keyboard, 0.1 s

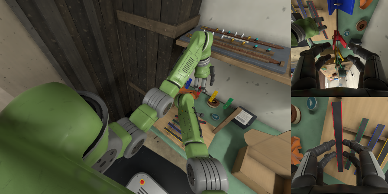R 289 685 384, 40 91 12, -39 28 -88, 17, tips 18 -17 147, 18 15 146, -18 16 147, -18 -16 147. L 325 450 452, 39 91 -12, 66 -19 73, 45, tips 18 31 147, 18 -31 147, -18 -31 147, -18 31 147. Base. Camera 787, -1 76 64, 100 1 0

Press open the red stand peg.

R> x15
